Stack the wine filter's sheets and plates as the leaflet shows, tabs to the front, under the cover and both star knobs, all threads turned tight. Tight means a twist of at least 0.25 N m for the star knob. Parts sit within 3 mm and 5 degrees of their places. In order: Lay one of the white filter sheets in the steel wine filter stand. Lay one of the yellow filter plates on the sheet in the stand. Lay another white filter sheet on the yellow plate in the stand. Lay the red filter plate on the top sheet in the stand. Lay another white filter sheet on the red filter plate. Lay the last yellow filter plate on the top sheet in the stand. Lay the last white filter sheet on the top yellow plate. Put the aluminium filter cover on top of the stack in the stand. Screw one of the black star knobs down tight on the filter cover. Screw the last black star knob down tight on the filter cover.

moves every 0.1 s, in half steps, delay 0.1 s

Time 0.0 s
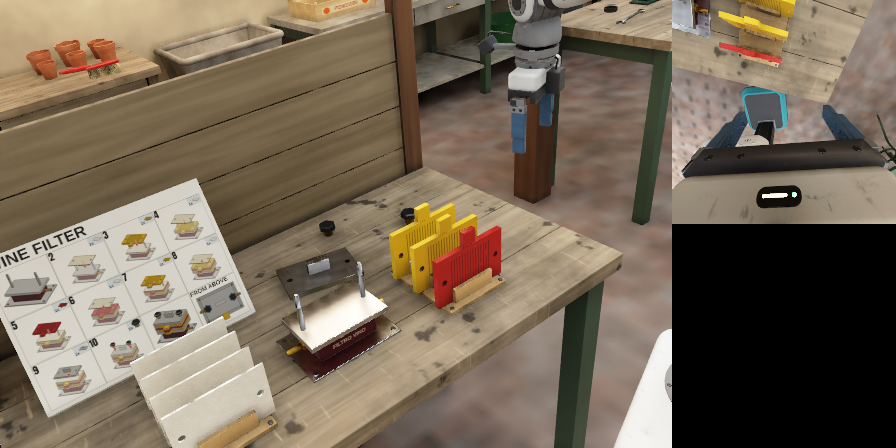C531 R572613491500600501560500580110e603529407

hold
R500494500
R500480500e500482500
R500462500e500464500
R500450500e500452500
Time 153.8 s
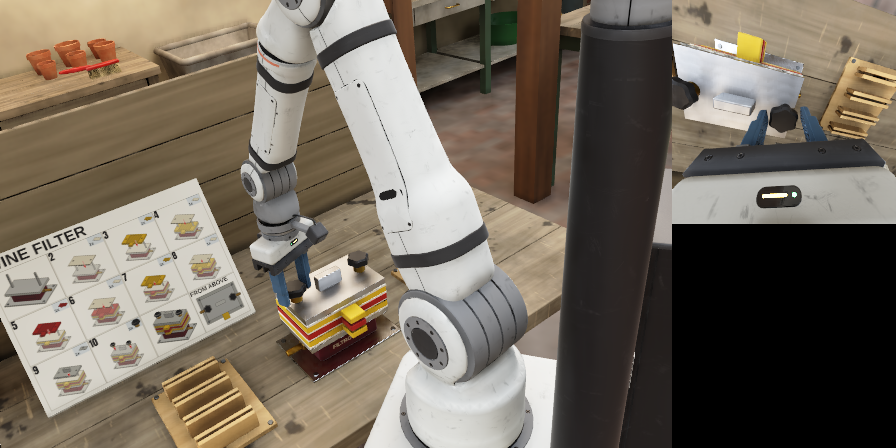C531 R461658456500600500442500419047e495523414

R501500502498388501500
R500498500498384501500
R500498500498382501500
R500500500500382500500
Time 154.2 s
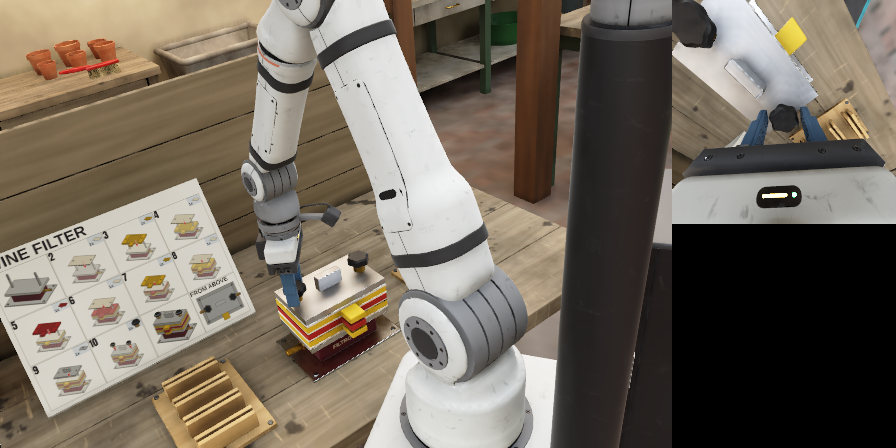C531 R461658456500600500506500400047e495523414

R500500500500382500500
R502500499500382500500
R502500499498382501500
R500500500498382501500
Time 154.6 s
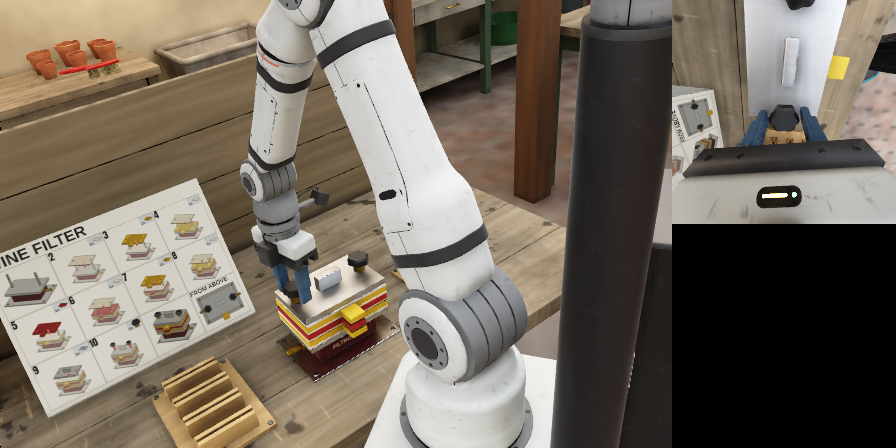C531 R461657456500600500578500437047e495523414

R498500501498382501500
R500500500501382502500
R502500499501382502500
R502498499500382500500
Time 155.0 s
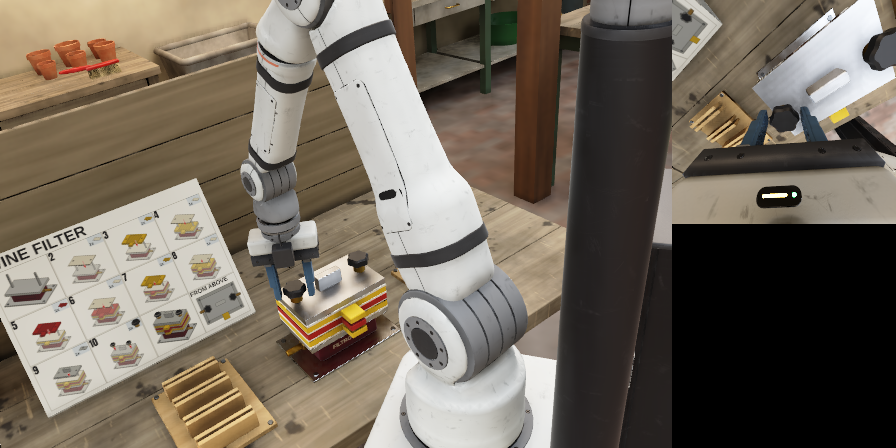C531 R461658456500600500599500514047e495523414

R500498500500382500500
R498500501498382501500
R500500500498382501500
R500500500500382500500
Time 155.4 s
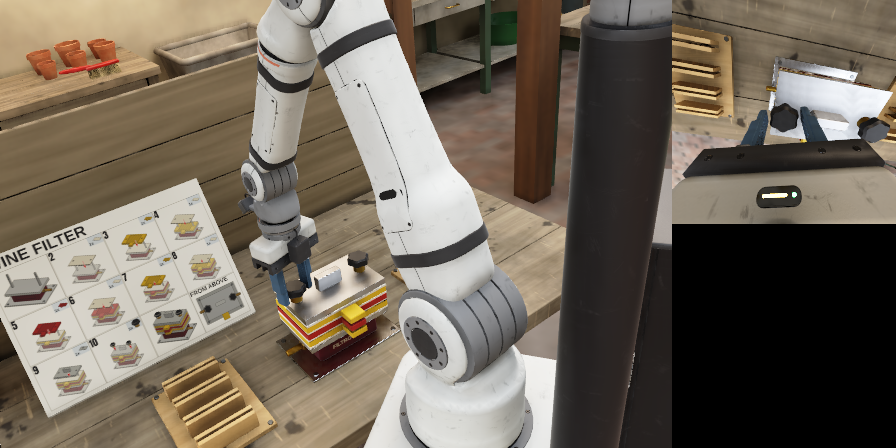C531 R461657456500600500557500582047e495523414

R500500500500382500500
R500500500500382500500
R500500500500382500500
R500500500501382502500
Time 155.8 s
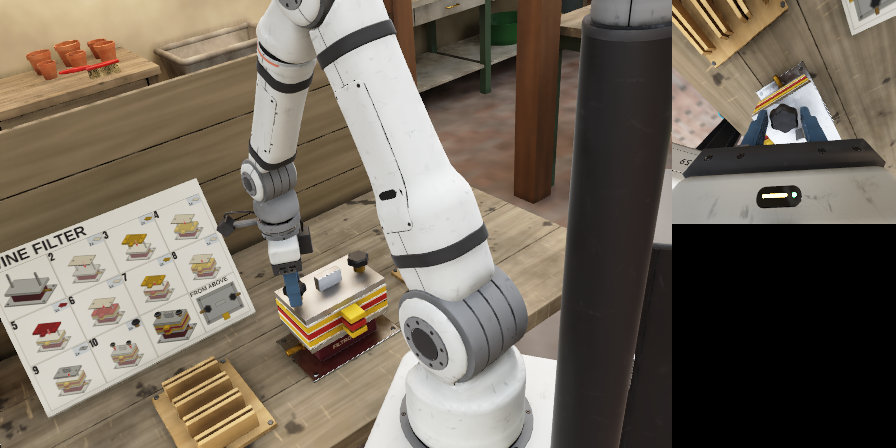C531 R461658456500600500478500598047e495523414

R500498500499384503500
R500498500498384501500
R500500500500382500500
R500500500500382500500
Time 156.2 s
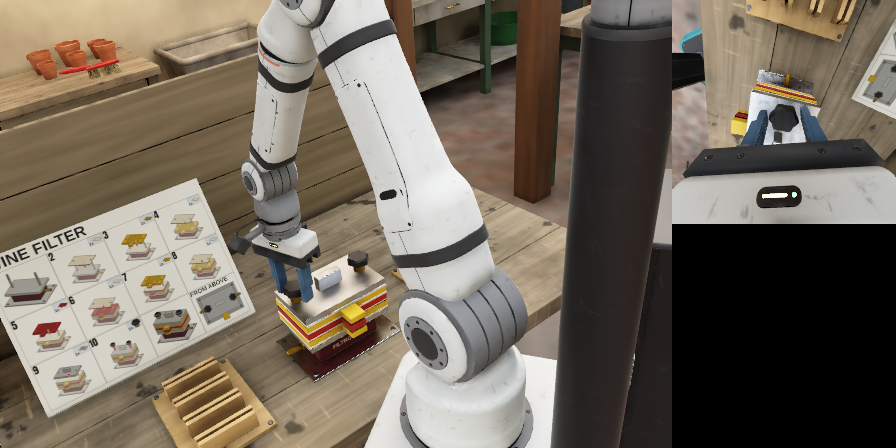C531 R461657456500600500414500551047e495523414

R502500499500382500500
R500500500498390501500
R500500500498428501500
R500500500501470502500
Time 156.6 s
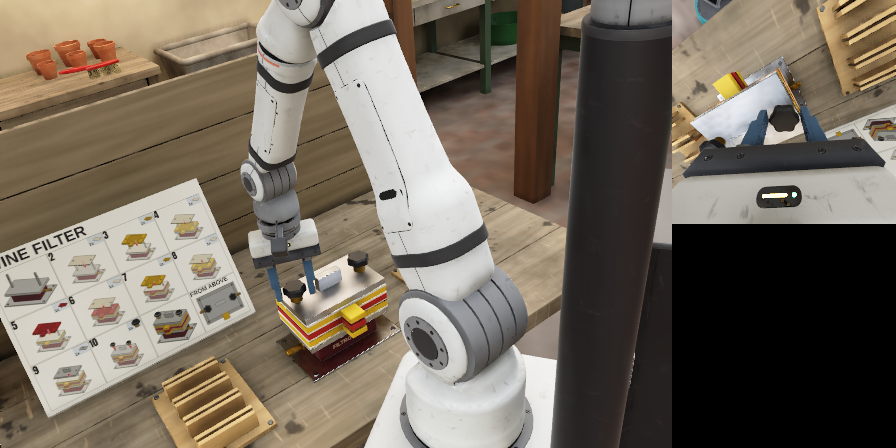C531 R461657456500600500404500473047e495523414

hold
R500500500500500500500
hold
R500500500
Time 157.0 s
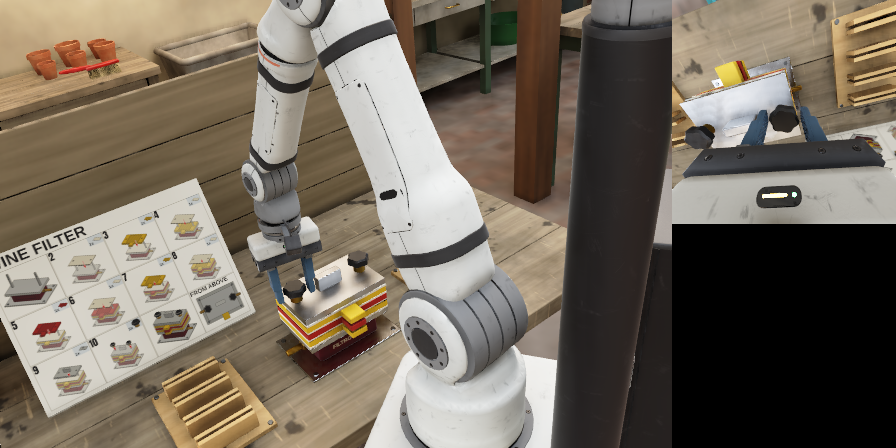C531 R461657456500600500408500460047e495523414

R502498499500500500482
hold
hold
hold
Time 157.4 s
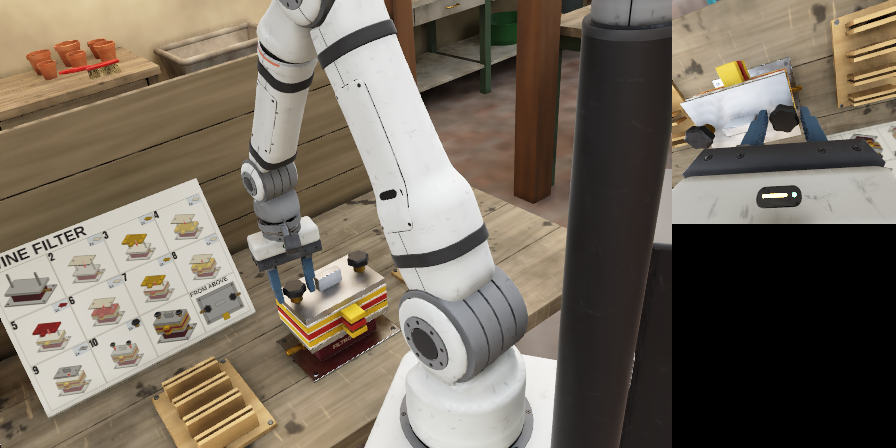C531 R461657456500600500408500460047e495523414

hold
hold
hold
hold
R500500500
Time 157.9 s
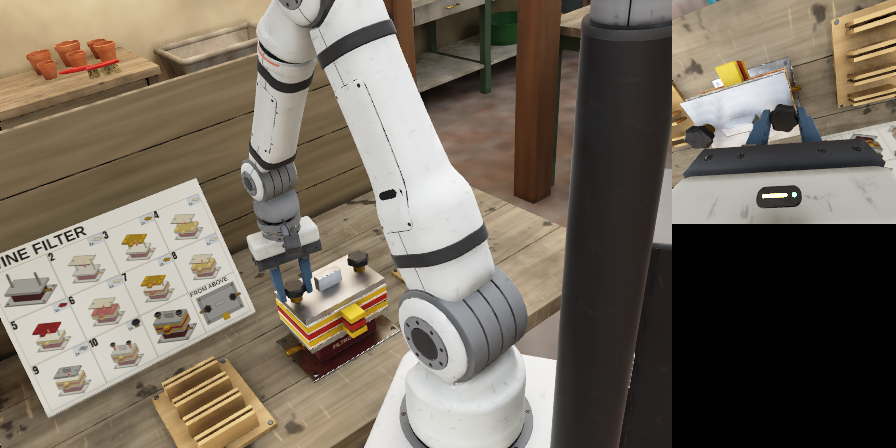C531 R461657456500600500408500460037e495523414

hold
R500500500500524500500
R500500500500568500500
R500500500500604500500
R500500500502616499500
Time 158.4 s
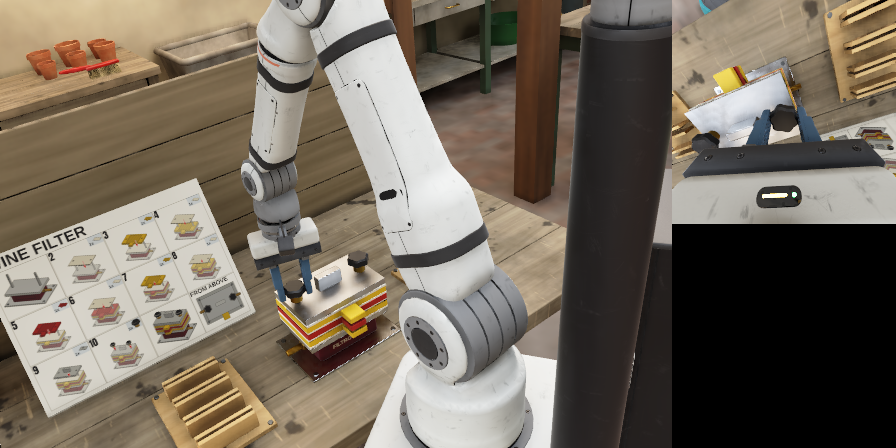C531 R461657456500600500402500479037e495523414

R500500500502618499500
R500500500501618497500
R500500500501618497500
R500500500501618497500
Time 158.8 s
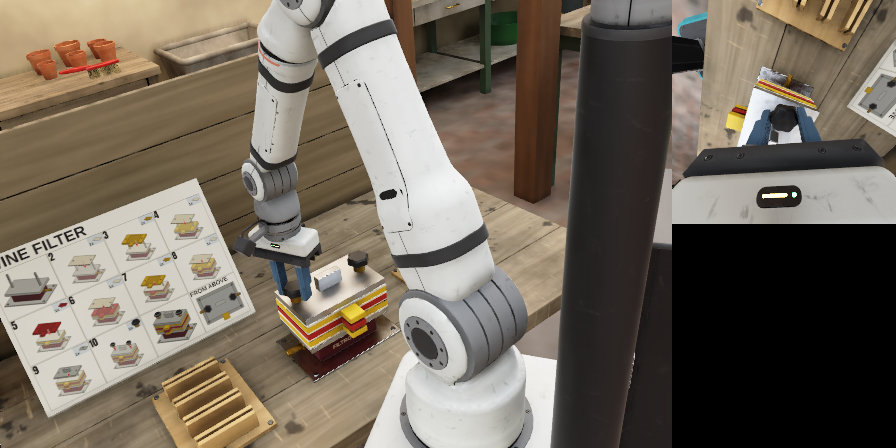C531 R461657456499600500418500557037e495523414

R500500500501618497500
R500500500499618498500
R500500500499618498500
R500500500499618498500
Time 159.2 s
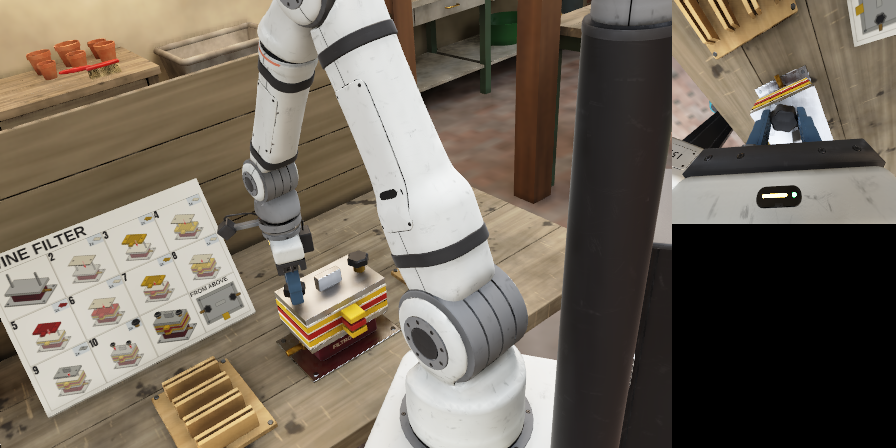C531 R461657456499600500486500599037e495523414

R502500499499618498500
R502500499499618498500
R502500499499618498500
R502500499499618498500
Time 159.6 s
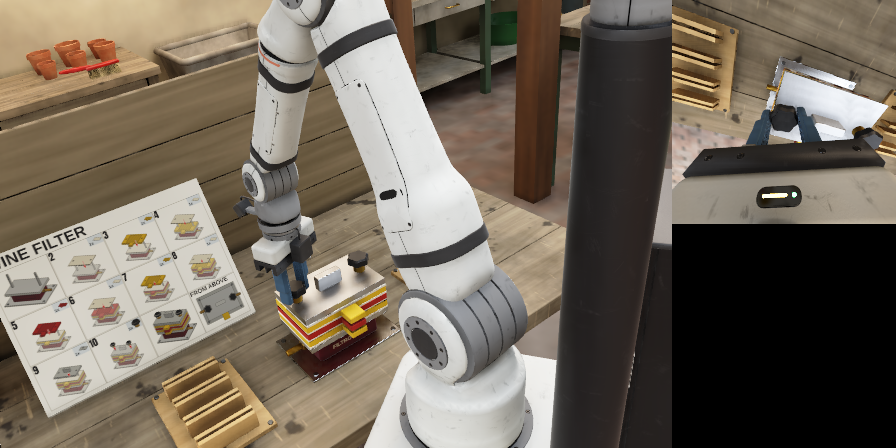C531 R461658456499600501563500578037e495523414

R502500499497618499500
R500500500497618499500
R500500500497618499500
R500500500497618499500
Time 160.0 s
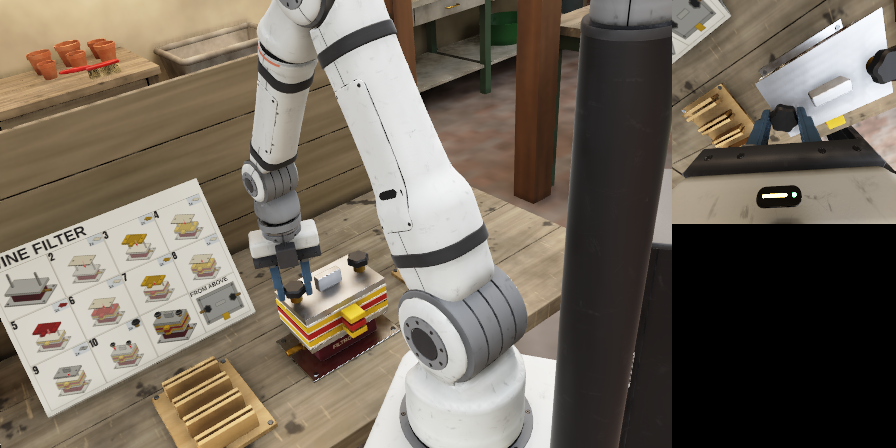C531 R461658456499600501600500507037e495523414

R500500500497618499500
R500500500499618498500
R500500500499618498500
R500500500499618498500
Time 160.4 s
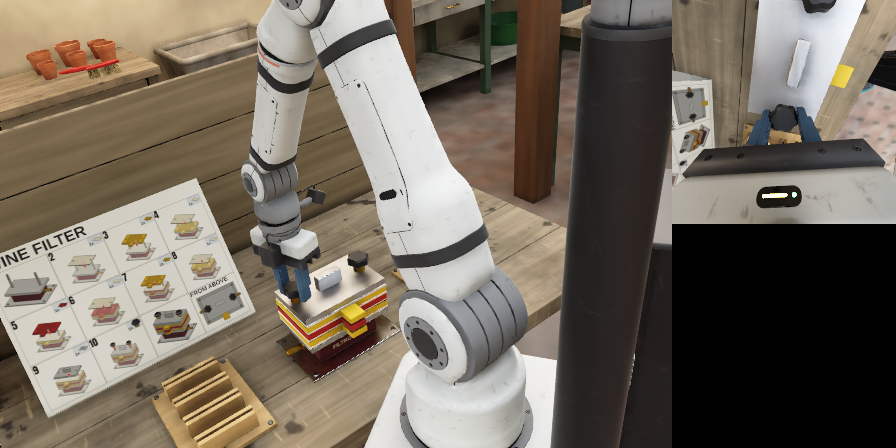C531 R461658456500600501573501432037e495523414

R500500500499618498500
R500500500499618498500
R500500500500618500500
R500500500500618500500
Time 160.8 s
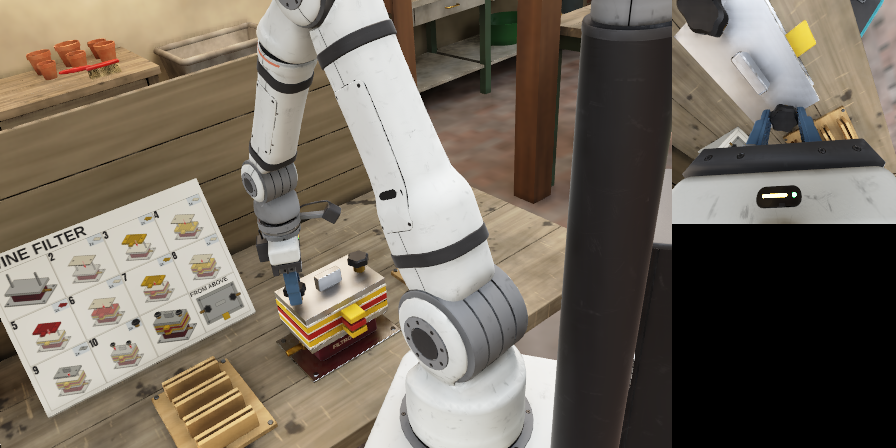C531 R461658456500600500500500400037e495523414

R500500500500594500500
R500500500500550500500
hold
R500500500500502500500
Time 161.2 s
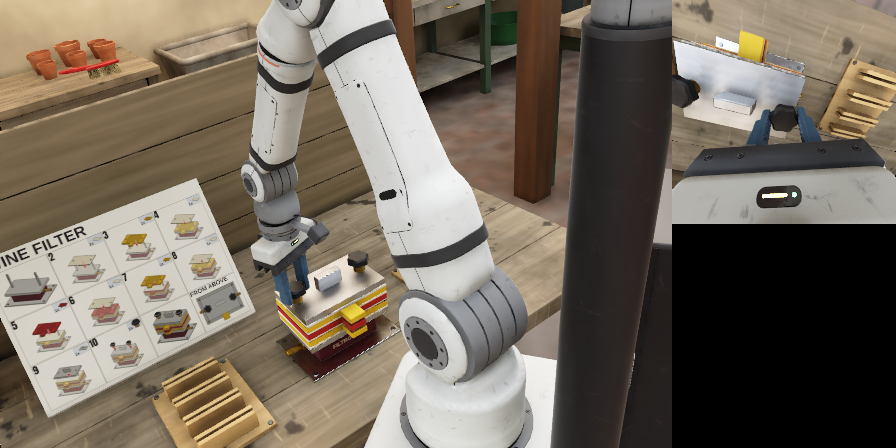C531 R461658456500600500441500419037e495523414

hold
hold
R500500500500500500510
hold
hold
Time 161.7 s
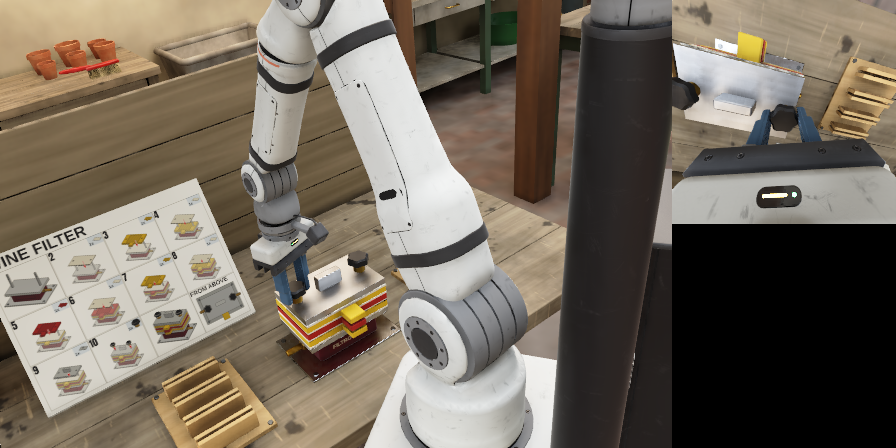C531 R461658456500600500440500420040e495523414

hold
R500500500500492500500
R500500500498454501500
R500500500498412501500
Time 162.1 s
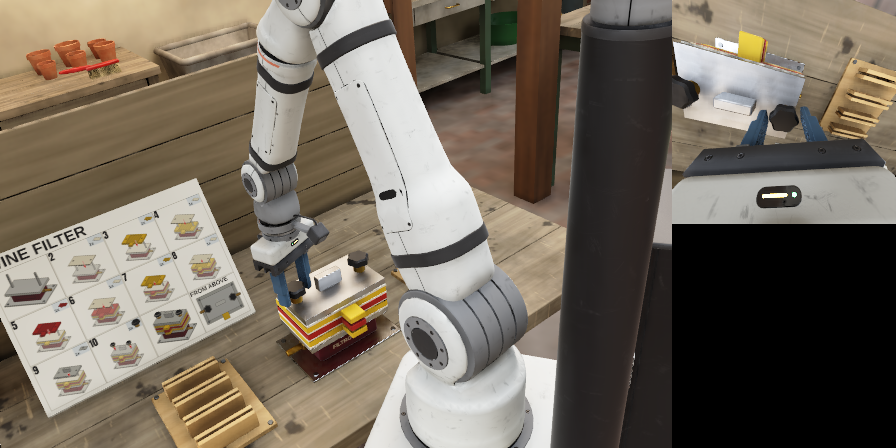C531 R461658456500600500444500417047e495523414

R500500500500388500500
R500500500500382500500
R500500500500382500500
R500500500498382501500
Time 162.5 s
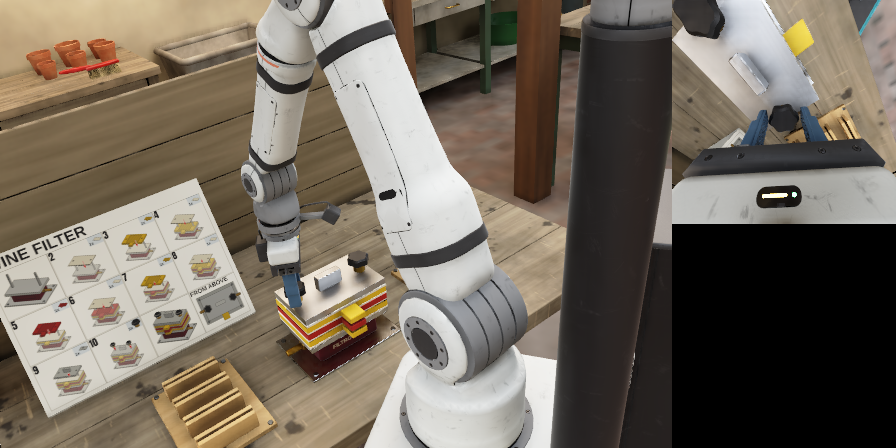C531 R461658456500600500517500401047e494523414

R500498500498382501500
R500498500498382501500
R500500500501382502500
R502500499501382502500
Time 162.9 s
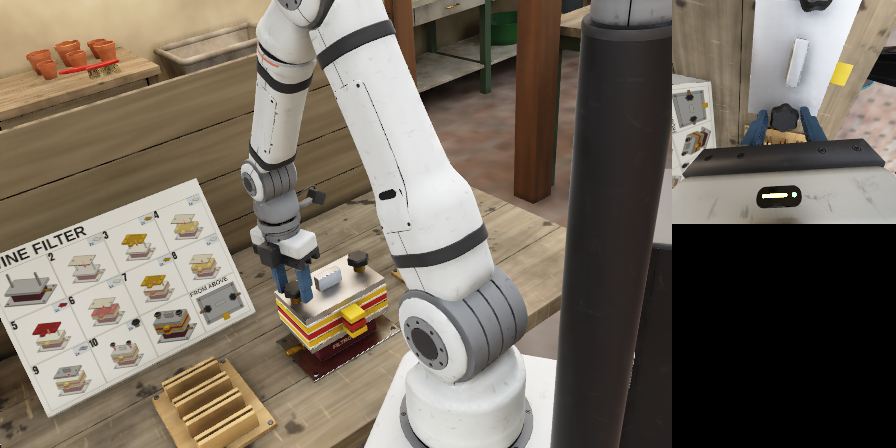C531 R461658456500600500584500446047e494523414

R502500499500382500500
R500500500500382500500
R498500501498382501500
R500500500498384501500
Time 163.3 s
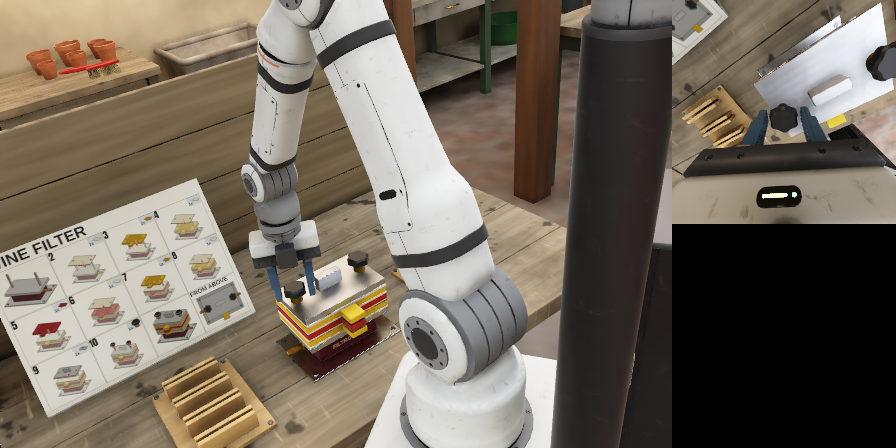C531 R461658456500600500597500525047e495523414

R500500500500384500500
R500500500500382500500
R500498500500382500500
R500498500500382500500
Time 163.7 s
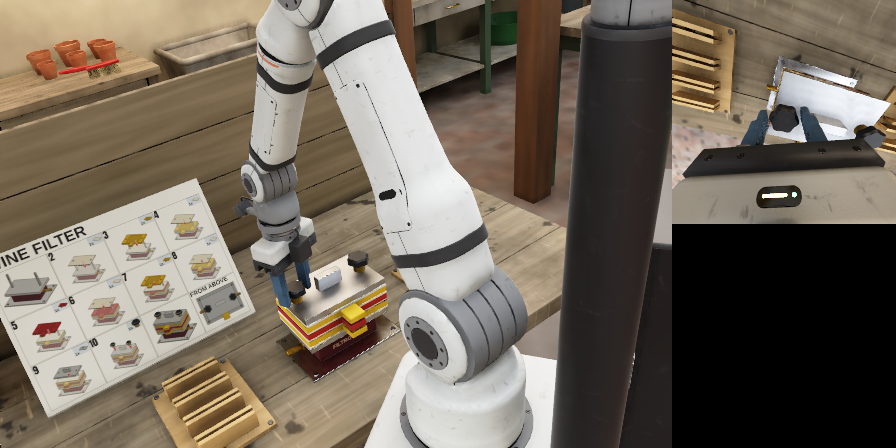C531 R461658456500600500548500588047e494524414

R502500499500382500500
R500500500498382501500
R500500500498382501500
R500500500499382503500
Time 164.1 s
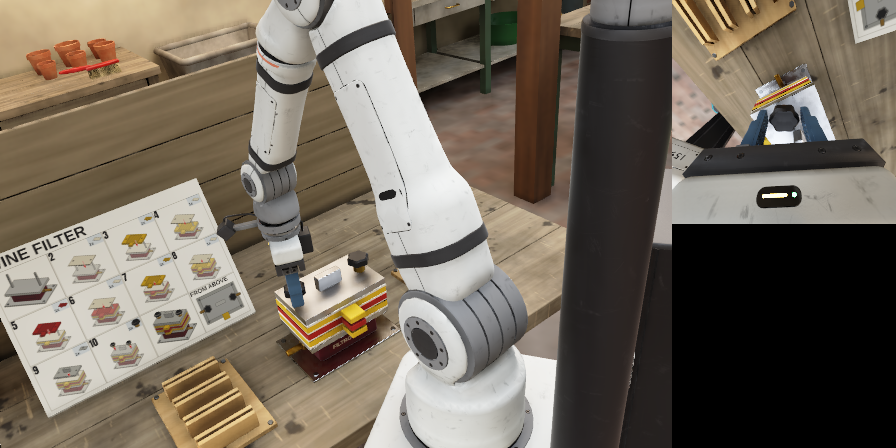C531 R461658456500600500469500595047e494524414

R500500500501382502500
R500500500501382502500
R500500500500382500500
R500500500500382500500
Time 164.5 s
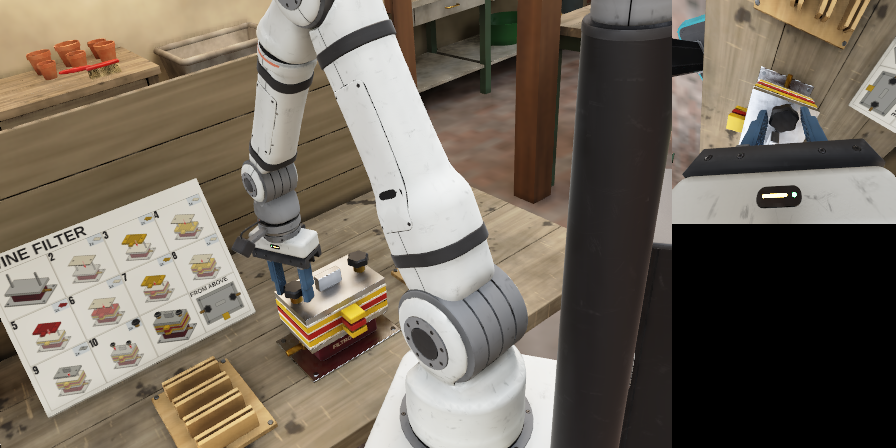C531 R461658456500600500409500541047e495523414

R500498500500382500500
R500498500498390501500
R500500500498428501500
R500500500500470500500
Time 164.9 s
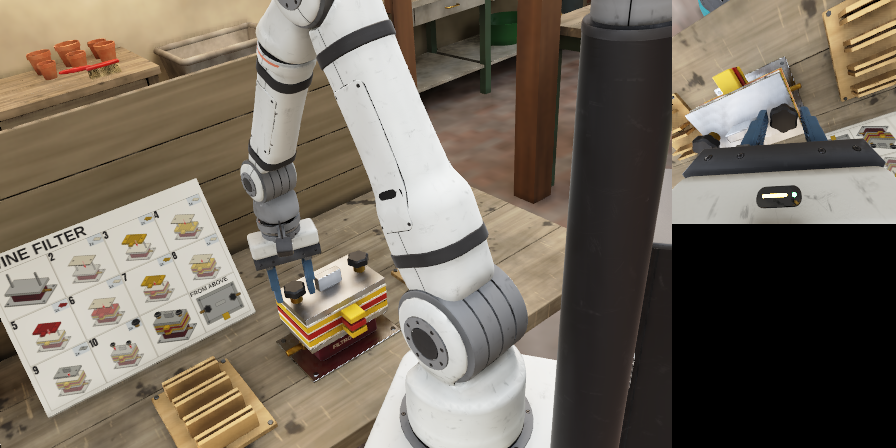C531 R461658456500600500406500465047e494523414

hold
hold
hold
R500500500500500500481
hold
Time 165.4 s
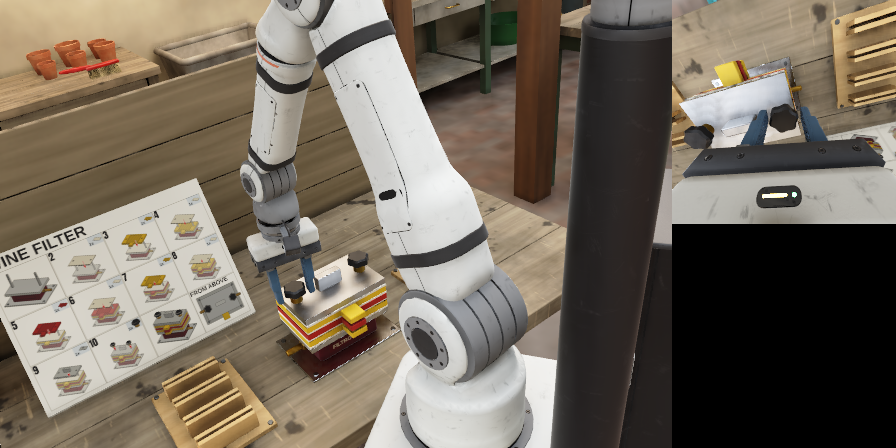C531 R461658456500600500408500460047e494523414

hold
hold
R500500500
hold
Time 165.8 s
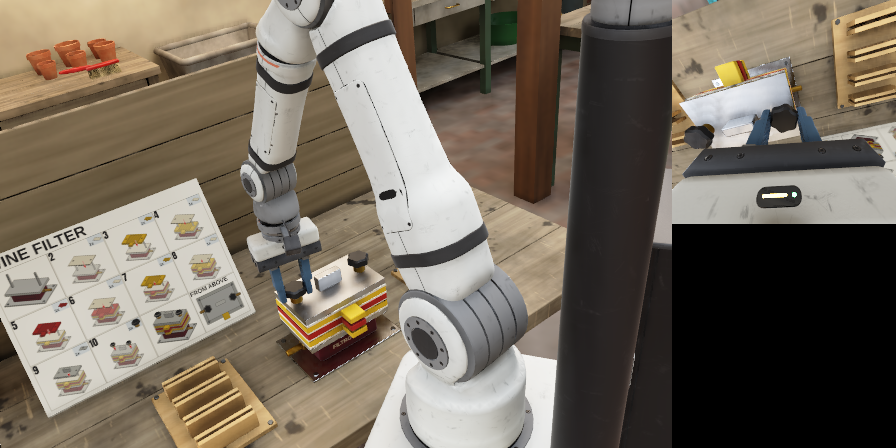C531 R461658456500600500408500460037e494523414

R500500500500526500500
R500500500500570500500
R500500500500604500500
R500500500500616500500
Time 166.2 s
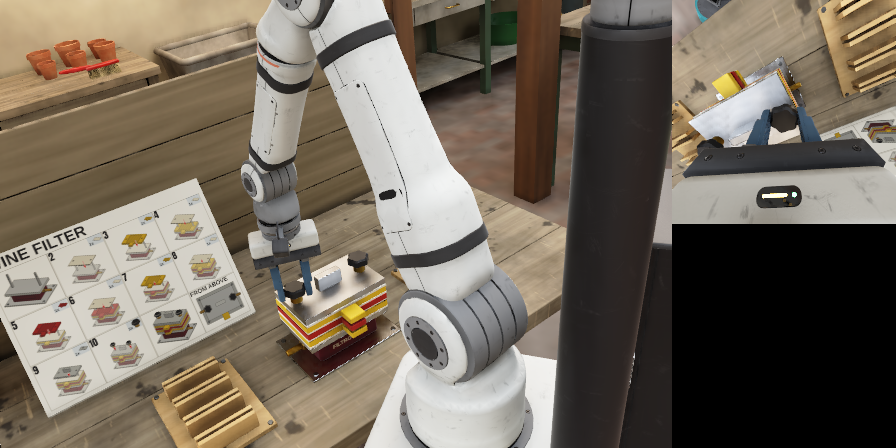C531 R461658456500600500401500489037e494523414

R500500500502616499500
R500500500502618499500
R500500500502618499500
R500500500501618497500
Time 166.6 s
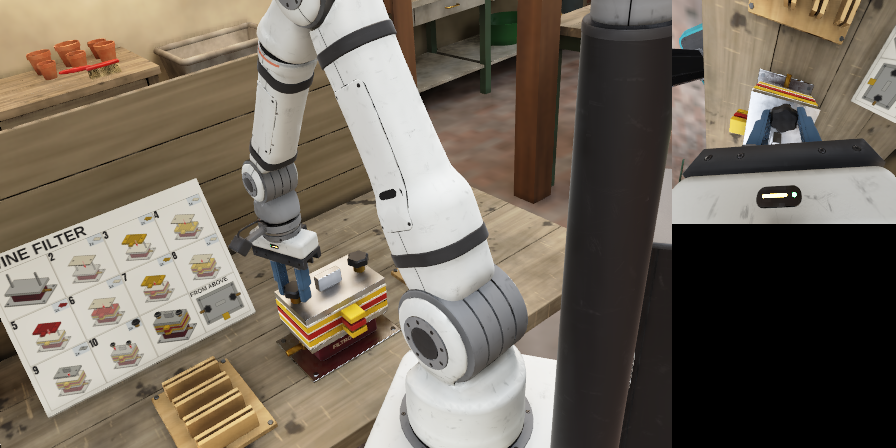C531 R461658456499600500424500565037e495523414

R500500500501618497500
R500500500501618497500
R500500500501618497500
R500500500499618498500
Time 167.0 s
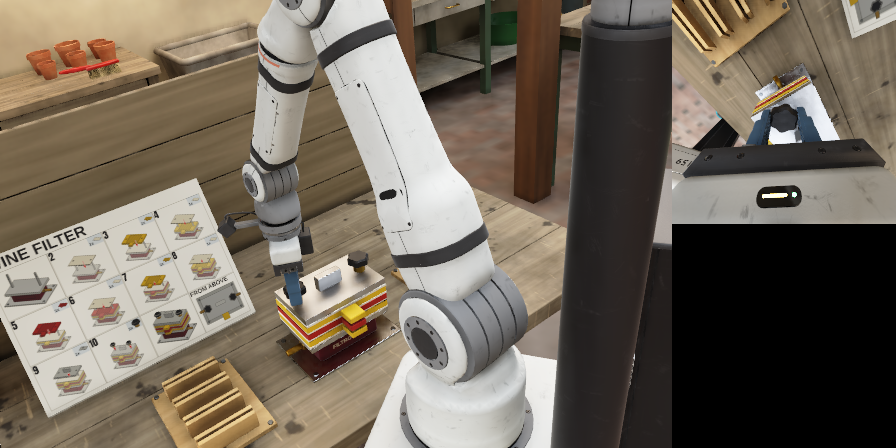C531 R461658456499600500496500600037e495523414

R500500500499616498500
R500500500499616498500
R500500500499618498500
R500500500499620498500
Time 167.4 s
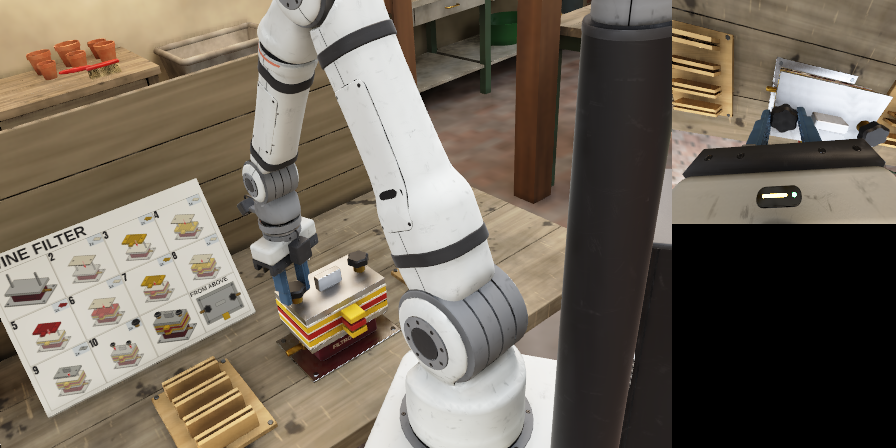C531 R461658456499600501570500571037e495523414

R500500500499618498500
R500500500499618498500
R500500500497618499500
R500500500497618499500
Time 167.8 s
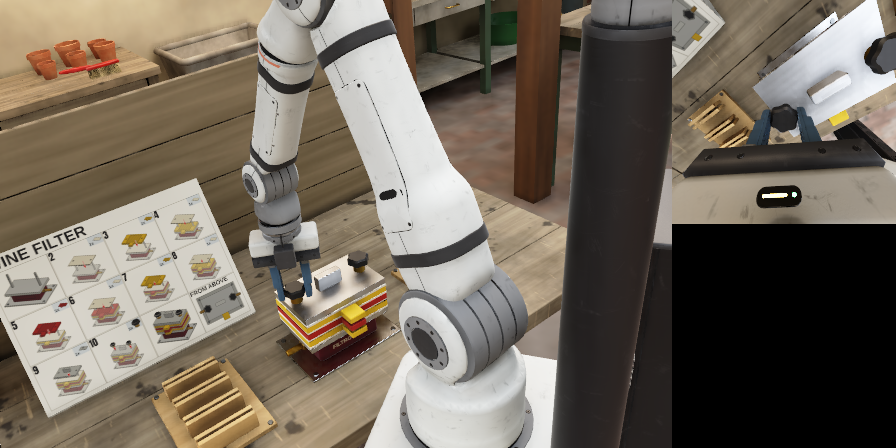C531 R461658456499600501600501497037e495523414

R500500500497618499500
R500500500497618499500
R500500500497618499500
R500500500497618499500
